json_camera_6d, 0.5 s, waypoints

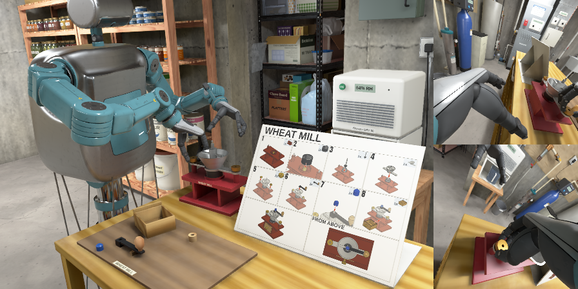R -75 41 1311, 6 95 30, 96 -13 24, 18, tips 14 28 124, 24 61 126, 5 61 125. L 30 -53 1482, -28 78 -56, -95 -12 30, 96, tips 15 12 123, 21 -106 124, 4 -106 125. Base. Camera 550, -7 -95 -29
{"right": {"position": [-0.075, 0.041, 1.311], "rotation": [-0.270, -0.271, 0.924, 0.961, -0.133, 0.242], "gripper": 0.018, "thumb": [0.014, 0.028, 0.124], "index": [0.024, 0.061, 0.126], "middle": [0.005, 0.061, 0.125]}, "left": {"position": [0.030, -0.053, 1.482], "rotation": [-0.165, -0.609, -0.775, -0.946, -0.124, 0.299], "gripper": 0.096, "thumb": [0.015, 0.012, 0.123], "index": [0.021, -0.106, 0.124], "middle": [0.004, -0.106, 0.125]}, "base": [0.000, 0.000, 0.000]}

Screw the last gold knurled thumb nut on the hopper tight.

{"right": {"position": [-0.075, 0.041, 1.310], "rotation": [-0.239, -0.274, 0.932, 0.969, -0.124, 0.212], "gripper": 0.023, "thumb": [0.014, 0.026, 0.124], "index": [0.024, 0.064, 0.126], "middle": [0.004, 0.064, 0.125]}, "left": {"position": [0.030, -0.053, 1.482], "rotation": [-0.165, -0.609, -0.776, -0.946, -0.124, 0.299], "gripper": 0.096, "thumb": [0.015, 0.012, 0.123], "index": [0.021, -0.106, 0.124], "middle": [0.004, -0.106, 0.125]}, "base": [0.000, 0.000, 0.000]}
